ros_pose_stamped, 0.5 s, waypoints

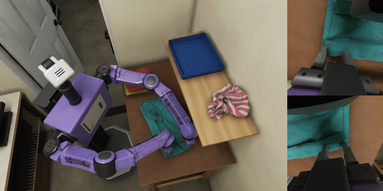R 537 28 37, 0 0 -100, 70 -71 0, 45. L 639 116 36, 0 0 -100, -70 71 0, 47. Base. Camera 639 -291 1223, -27 45 -85, 91 40 -8
right_pose: {position: {x: 0.5371, y: 0.0281, z: 0.0374}, orientation: {x: -0.925, y: -0.380, z: 0.000, w: 0.000}}
right_gripper: {position: 0.0447}
left_pose: {position: {x: 0.6388, y: 0.1159, z: 0.0358}, orientation: {x: 0.381, y: -0.925, z: 0.001, w: 0.003}}
left_gripper: {position: 0.0470}
base: {forward: 0.0000, left: 0.0000, turn_left: 0.000}

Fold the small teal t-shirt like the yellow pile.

right_pose: {position: {x: 0.5365, y: 0.0200, z: 0.0243}, orientation: {x: -0.925, y: -0.380, z: 0.000, w: 0.001}}
left_pose: {position: {x: 0.6362, y: 0.1094, z: 0.0234}, orientation: {x: 0.381, y: -0.924, z: 0.001, w: 0.003}}
left_gripper: {position: 0.0440}
base: {forward: 0.0000, left: 0.0000, turn_left: -0.001}
